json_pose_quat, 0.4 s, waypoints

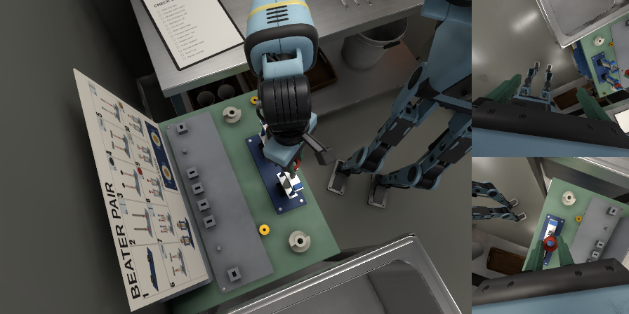R 391 -442 1026, 7 25 -97, 96 -28 0, 25. L 360 -61 1255, 0 0 -100, 0 -100 0, 110. Base. Camera 623 -480 1629, -31 -13 -94, -34 94 -1
{"right": {"position": [0.391, -0.442, 1.026], "rotation": [0.078, -0.792, -0.596, -0.104], "gripper": 0.025}, "left": {"position": [0.360, -0.061, 1.255], "rotation": [0.002, -1.000, 0.001, 0.001], "gripper": 0.110}, "base": [0.000, 0.000, 0.000]}

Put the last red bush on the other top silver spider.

{"right": {"position": [0.390, -0.430, 1.020], "rotation": [0.076, -0.805, -0.579, -0.106], "gripper": 0.001}}
